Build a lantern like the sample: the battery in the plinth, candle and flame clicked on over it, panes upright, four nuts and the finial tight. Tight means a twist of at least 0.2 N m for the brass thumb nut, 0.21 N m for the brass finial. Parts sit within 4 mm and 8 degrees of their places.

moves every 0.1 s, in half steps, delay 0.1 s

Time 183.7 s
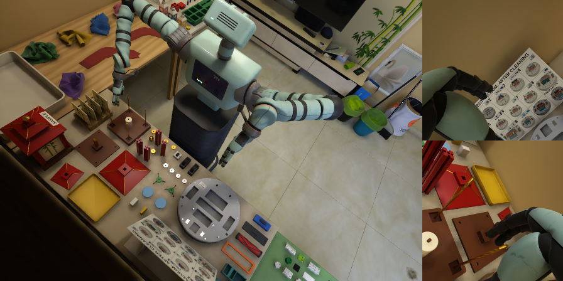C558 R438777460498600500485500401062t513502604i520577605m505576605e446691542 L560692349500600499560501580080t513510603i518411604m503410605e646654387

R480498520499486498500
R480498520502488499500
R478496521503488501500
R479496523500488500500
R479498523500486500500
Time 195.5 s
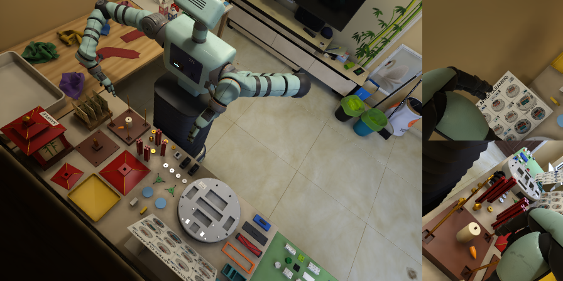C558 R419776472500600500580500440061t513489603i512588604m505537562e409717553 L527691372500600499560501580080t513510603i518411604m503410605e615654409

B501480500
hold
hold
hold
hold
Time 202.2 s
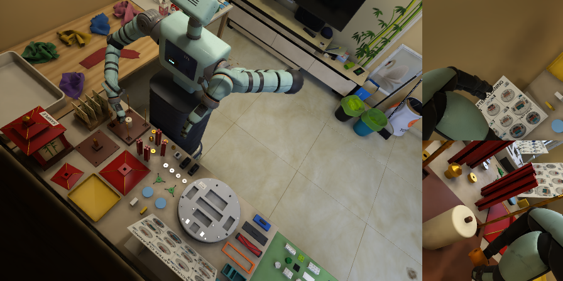C558 R439805446488597481560492421006t512524605i513546606m505538553e421755543 L525692373499600499560501580080t513510603i518411604m503410605e611654412

R466468584509520492500
R458494601511524491500e504448588
R454520603513526491500e515454583
R458540598513526491500
R464556585511524491500
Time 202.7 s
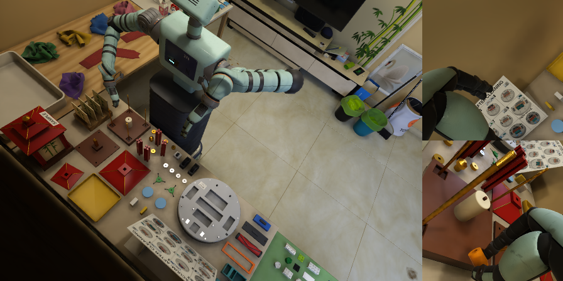C558 R428806472493600493540497409006t512524605i513546606m505538553e422742564 L525692374499600499560501580080t513510603i518411604m503410605e611654412

R469562570509520492500
R475558554507516493500
R483550540505512497500
R488540526503508498500
R494534516
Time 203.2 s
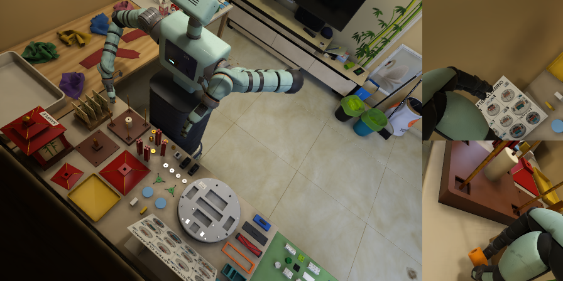C558 R422821485499600499527500404005t513524605i513546606m505538553e425741569 L525692374499600499560501580080t513510603i518411604m503410605e611654412

R498528508502502499500
R499522503
R500512500t501512497m500500499
hold
hold
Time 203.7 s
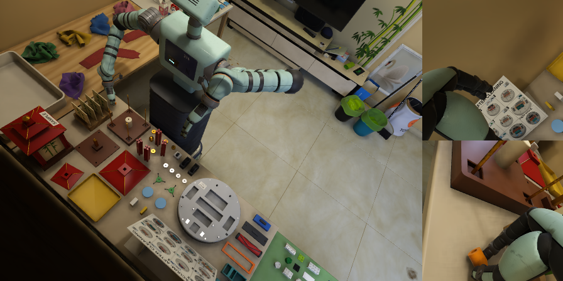C558 R421826486499600500526500404005t512524605i513546606m505538553e426743568 L525692374499600499560501580080t513510603i518411604m503410605e611654412

hold
Rt500506499i501494498
Rt501500500i500499500
Rt500499500i500501500
Rt500499500i500502500
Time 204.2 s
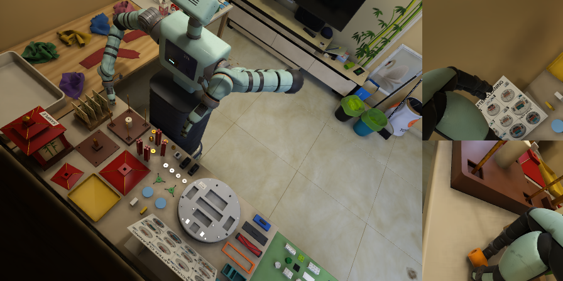C558 R421826486499600500526500404008t512522605i513547606m505538552e427743568 L525692374499600499560501580080t513510603i518411604m503410605e611654412

Rt500498500i500502500
Rt500498500i499503500
Rt500493499i499511499m500499504
Rt500492499i499513499m500499503
Rt501496499m500499506
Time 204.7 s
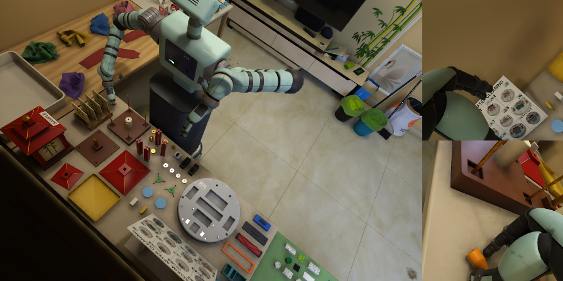C558 R421826486499600500526500404018t512516605i513557605m505537555e426743568 L525692374499600499560501580080t513510603i518411604m503410605e611654412

Rt501500500i500505500m500500504
Rm500500505
Rt500502500m500500504
R500486500
R500466500501502497500e496486509
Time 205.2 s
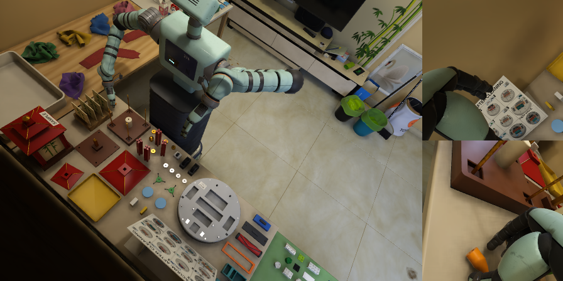C558 R421825486499600500526500404020t513517604i513562605m505536562e426743568 L525692374499600499560501580080t513510603i518411604m503410605e611654412

R497464502504508483500
R489476502507516467500
R484490501509520454500
R482500502506522451500
R483504504505522452500
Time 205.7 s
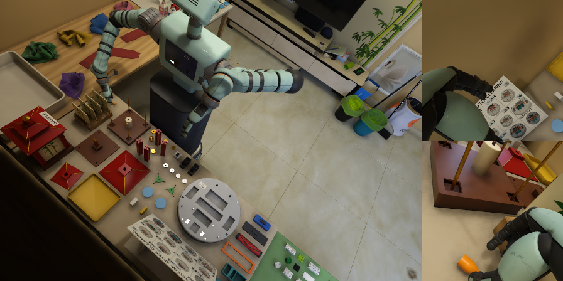C558 R419821487531595504512500401020t513517604i513562605m505536562e422740565 L525692374499600499560501580080t513510603i518411604m503410605e611654412

R484504505504522450500
R485506502501522450500
R483508504498522452500
R488506503498516463500
R497502502499508484500
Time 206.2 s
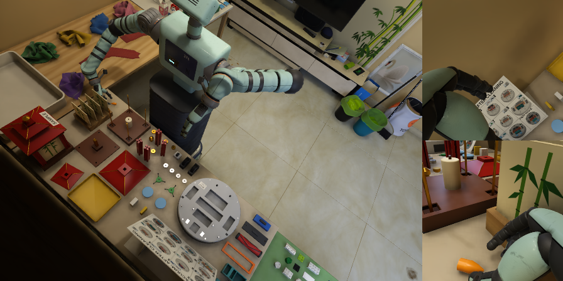C558 R416822488569572495492500400020t513517604i513562605m505536562e422748557 L525692374499600499560501580080t513510603i518411604m503410605e611654412

hold
R500496500500500500500
R500496500
hold
R509500499499494510500
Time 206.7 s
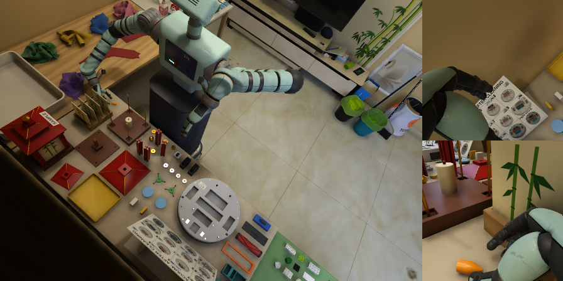C558 R416822488570571494491500400020t513517604i513562605m505536562e422748557 L525692374499600499560501580080t513510603i518411604m503410605e611654412

R521504499501484528500
R525508498503482531500
R522512498500488519500
R516514499498494508500
R513512501499498503500
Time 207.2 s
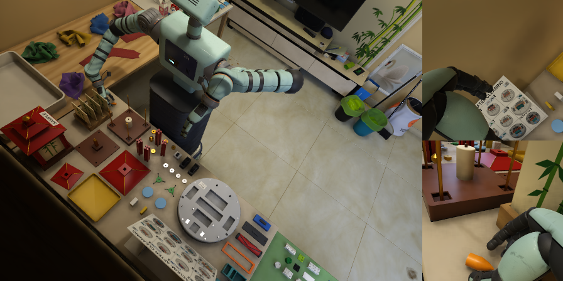C558 R421826487556583501503500400020t513517604i513562605m505536562e423748559 L525692374500600499560501580080t513510603i518411604m503410605e611654412

R508508502
hold
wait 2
Rt500504500i500495500
hold
Rt500504500i500495500
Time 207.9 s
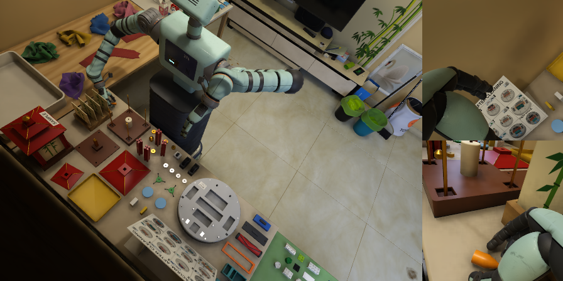C558 R421827487556583502503500400017t513518604i513560605m505536562e424749559 L525692374499600499560501580080t513510603i518411604m503410605e611654412

Rt500504500i500495500
Rt500504500i500495500
Rt500504500i500494500
Rt500504500i501494500
Rt500504500i501494500
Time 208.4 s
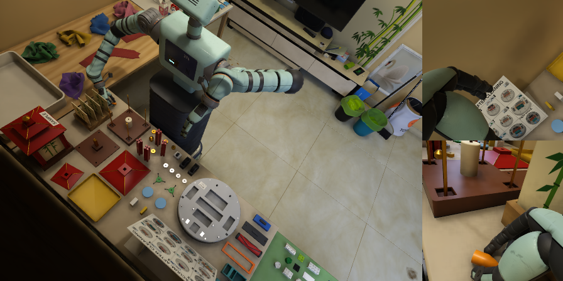C558 R421827487556583502503500400007t513524604i513552606m505536562e424749559 L525692374500600499560501580080t513510603i518411604m503410605e611654412

Rt500502500
Rt500503499i500495498
Rt500508498i501492497m500500498
Rm500500497
Rt501510497i501492497
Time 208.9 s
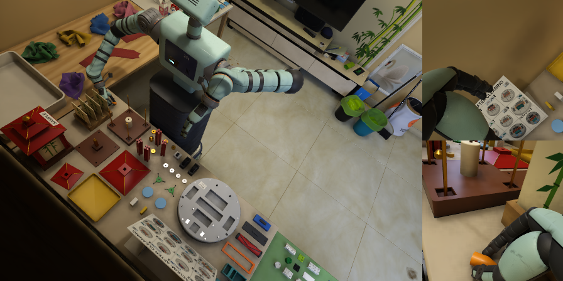C558 R421827487556583502503500400005t513525605i513548605m505536561e424749559 L525692374500600499560501580080t513510603i518411604m503410605e611654412

Rm500500497
R502496499
R502490499t501508498m500500497
R503484501500496507500
R503480501498490515500
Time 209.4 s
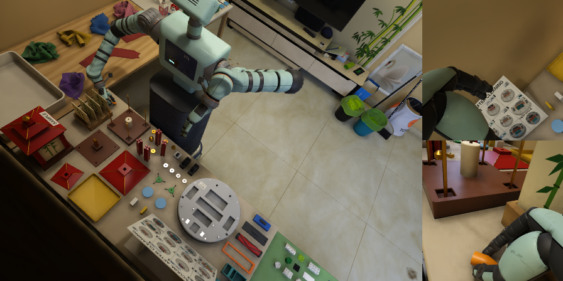C558 R422826487555583502504500400004t513526604i513549605m506537557e424747560 L525692374500600499560501580080t513510603i518411604m503410605e611654412

R504482500497482525500m500500497
R506486501494472539500
R507490500490468544500
R507490500489468545500
R507492503484468546500t501509498m500501499
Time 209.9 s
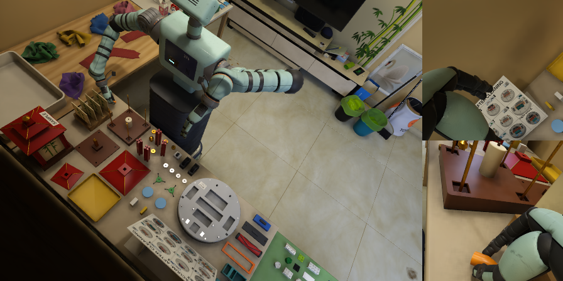C558 R422824487528596506523499403005t513526604i513549605m506537554e422743563 L525692374500600499560501580080t513510603i518411604m503410605e611654412

R507492503480466543500
R508494505479466542500
R506496506476468541500
R504496507474468541500
R505496508472468537500
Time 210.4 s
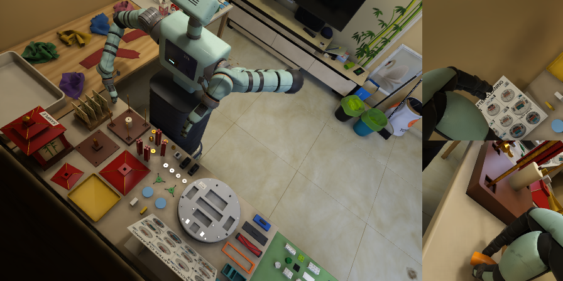C558 R422823488484598486556498417005t513526605i513549605m506538553e429741572 L525692374500600499560501580080t513510603i518411604m503410605e611654412

R505498508468468535500
R503500508465468534500
R500502507464468533500
R502504506463466531500
R502506506461466528500
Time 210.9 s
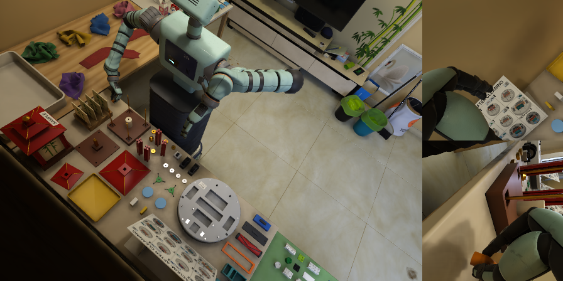C558 R422822489465579449580496440005t513526605i513549605m506538553e445748577 L525692374499600499560501580080t513510603i518411604m503410605e611654412

R500508507458468527500
R498512504464474521500e547548470
R498518501479484511500e527538468
R500516500492492505500e514522477
R500506500
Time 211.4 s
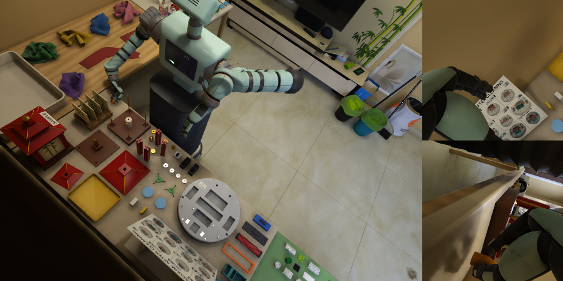C558 R422826489469553421592497461005t513526605i513549605m506538553e457759570 L525692374499600499560501580080t513510603i518411604m503410605e611654412

hold
R500498500500500500500
hold
hold
R499500498
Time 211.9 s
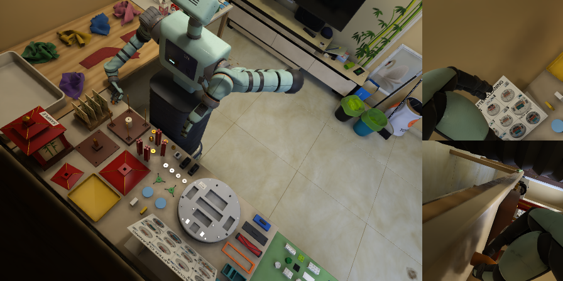C558 R422826489469552420592497462005t513526605i513549605m506538553e457759570 L525692374499600499560501580080t513510603i518411604m503410605e611654412

R499502498e507508493
R500504500e512510490
Re509510492
R500500500t502509497i501492498
hold
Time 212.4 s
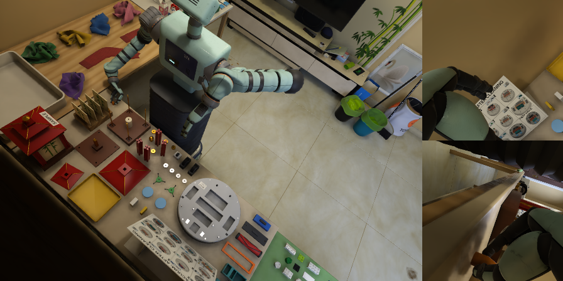C558 R422827489469552420592497462005t512526604i513549605m506538553e458761568 L525692374499600499560501580080t513510603i518411604m503410605e611654412

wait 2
Rt501504499i501496499
Rt500499500i500499500
Ri500501500
Rt500498500i500502500
Rt500498500
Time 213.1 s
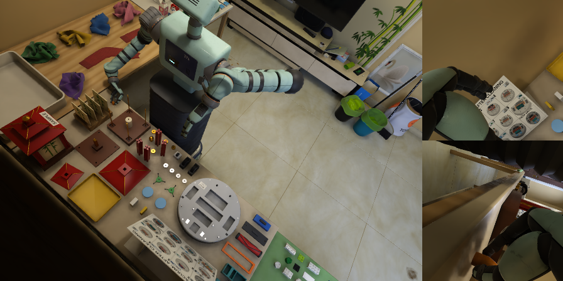C558 R422827489469552420592497462008t512524604i513551606m506538553e459761568 L525692374499600499560501580080t513510603i518411604m503410605e611654412

Rt500497500i499503500
Rt500492500i499510499m500500502
Rt500489500i499513499m500499506
Rt500492500i500510499m500500505
Rt500497500m500500505
Rm500500504
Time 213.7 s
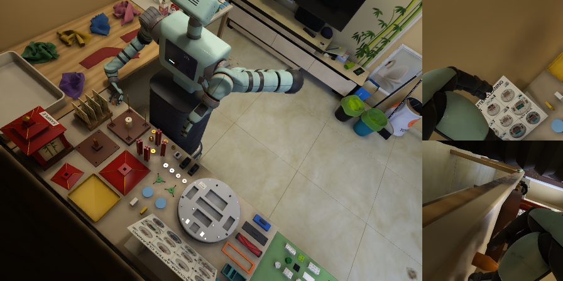C558 R422827489469552420592497462024t512514604i512563605m506537558e458761568 L525692374499600499560501580080t513510603i518411604m503410605e611654412

hold
R503494508m500500502
R508486521e523496509
R511478529e531494516
R513476532
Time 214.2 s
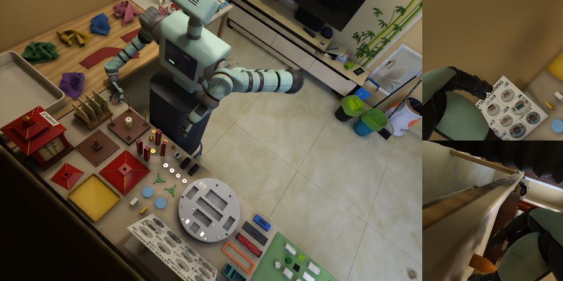C558 R423826491469552421592497462024t512514604i512564605m506537562e461761570 L525692374500600499560501580080t513510603i518411604m503410605e611654412

R508470523503500498500
R503456508510500496500
R498456494522498490500
R493470485541498483500
R490482478554498477500
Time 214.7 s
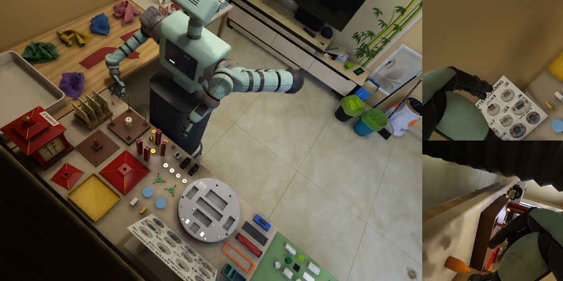C558 R424817495473565429592497462024t512514604i512564605m506537562e456752578 L525692374499600499560501580080t513510603i518411604m503410605e611654412

R490488478556498476500
R490492478557498478500
R489494476559498477500
R489494476559498477500
R488496474559498477500
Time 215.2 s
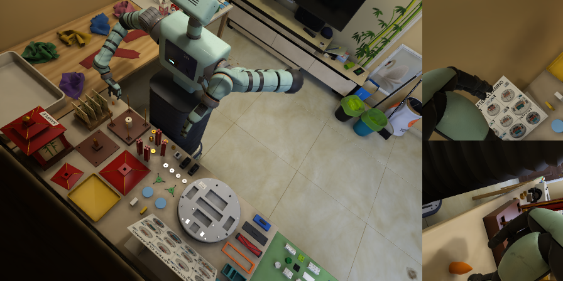C558 R422816490490596474593499462024t512514604i513564605m506537562e425743566 L525692374500600499560501580080t513510603i518411604m503410605e611654412

R490498480546500483500
R494496490522500493500
hold
hold
R504496502499500498500
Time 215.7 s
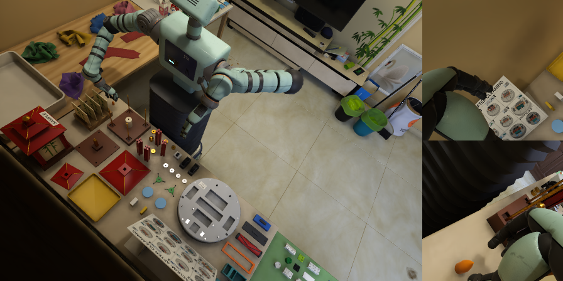C558 R420816487500600500593501462024t512514604i513564605m506537562e417742556 L525692373500600499560501580080t513510603i518411604m503410605e611654412

hold
hold
Rt500499500i500502501m500500501
Rt500494501i501508502m499500510
Rt500485501i504516501m498508527
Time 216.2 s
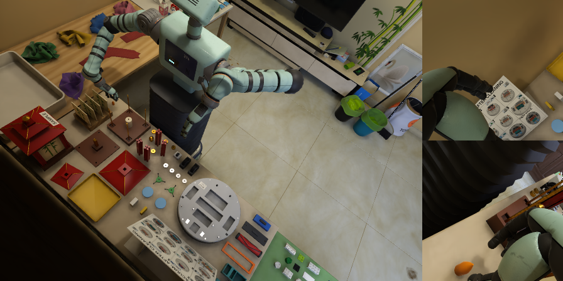C558 R421816487500600500593500462025t512514604i512566606m506537563e417742556 L525692374500600499560501580080t513510603i518411604m503410605e611654412

Rt500479499i505517499m499532539
Rt501482498i505514498m500550531
Ri504510498m501539515
Rm502523502
Rm501510499
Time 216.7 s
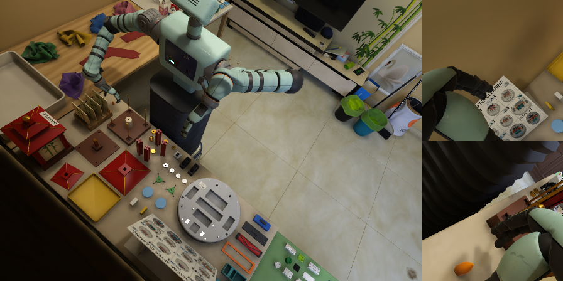C558 R421816487500600500593500462081t513491604i519588604m505582606e417742556 L525692374500600499560501580080t513510603i518411604m503410605e611654412

Rt500499500
R500504500t500509501i500496501m500494500
R500522500t500515501i500490501m500488500
R500534500t500514501i500488501m500488500
R503534501t500511500i501488500m500488500
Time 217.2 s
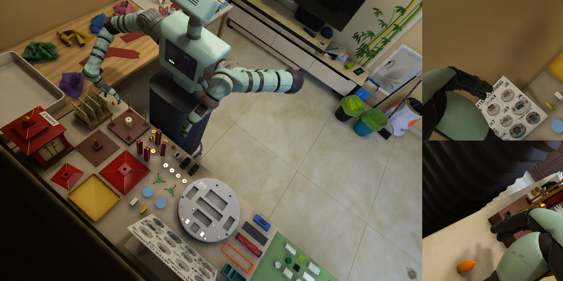C558 R420819487501600500593500462067t513501605i519582606m505580605e418745555 L525692374499600499560501580080t513510603i518411604m503410605e611654412

R503528501501500502500t500512500i501489500m500488500
R501524502t500506500i500489500m500488500
R501518502t500505500i500490500m500495500
Rt500504500i500495500m500496500
Ri500497500
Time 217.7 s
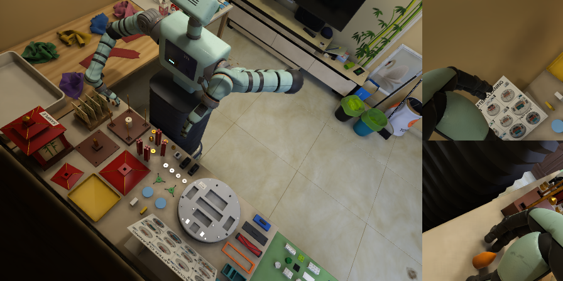C558 R421827487500600501593500462040t513512605i520565606m505565605e420749553 L525692374499600499560501580080t513510603i518411604m503410605e611654412

Rt499500500m500499500
Rt500504499i500496499m500497499
Rt500504500i500495500m500496500
Rt500505500i500495500m500495500
Rt500504500i500496500m500496500
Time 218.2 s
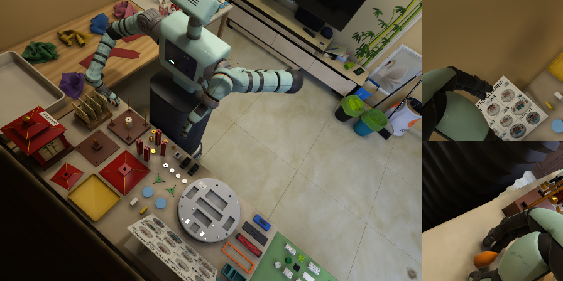C558 R421827487500600501593500462029t513518605i520559605m505560605e420749553 L525692374500600499560501580080t513510603i518411604m503410605e611654412

Rt500504500i500495500m500495500
Rt500504500i500495500m500496500
Rt500504500i500495500m500496500
Rt500504500i500495500m500495500
Rt500504500i500495500
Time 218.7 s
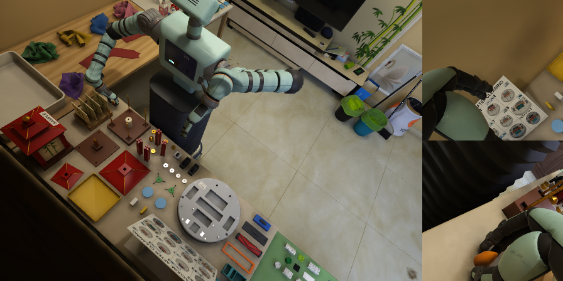C558 R421827487500600501593500462017t513523605i520553605m505554605e420749553 L525692374500600499560501580080t513510603i518411604m503410605e611654412

Rt500505500i500495500m500495500
Rt500505500i500494500m500495500
Rt499500500i500499500m500495500
Rt500504499i499498499m500499499
Rt501510497i499496498m500498498
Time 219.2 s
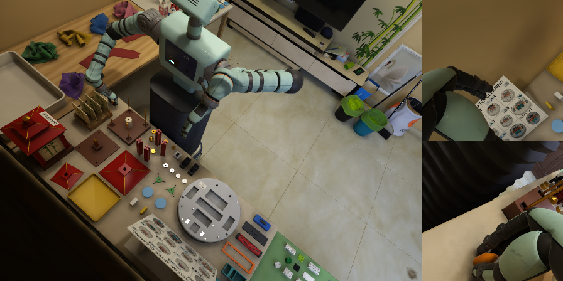C558 R421827487500600501593500462010t513526605i520548606m505548606e420749553 L525692374499600499560501580080t513510603i518411604m503410605e611654412

Rt501511496i499496498
Rt501510497
Ri499495498m500496498
Rt501508498
R500492500
